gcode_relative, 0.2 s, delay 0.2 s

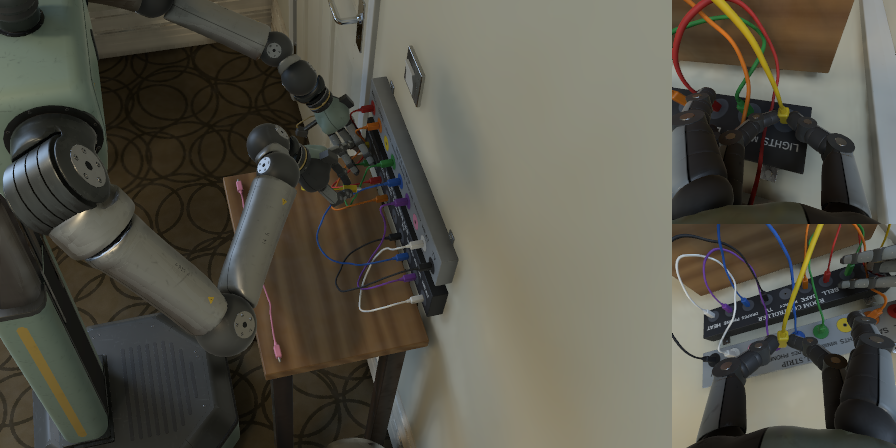R 552 -16 262, 66 4 -75, 12 98 17, 7, tips 0 -15 144, 23 77 146, 0 10 146, -23 88 141. L 653 217 105, 57 -23 -79, 17 97 -17, 6, tips 0 12 143, 23 -81 143, 0 -12 145, -23 -88 141. Base. Camera 241 -971 1551, 17 55 -82, 97 -24 4

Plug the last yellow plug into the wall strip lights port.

T1 G91 G1 X0.0 Y0.0 Z0.0 A0.0 B0.0 C0.0 S0.0
T2 G91 G1 X0.0 Y0.0 Z0.0 A0.0 B0.0 C0.0 S26.5
T2 M100 (thumb) 0.0 1.5 -0.1
T2 M100 (index) 0.0 -3.3 -2.9
T2 M100 (middle) 0.0 -3.7 0.3
T2 M100 (ring) 0.0 -3.7 -3.5
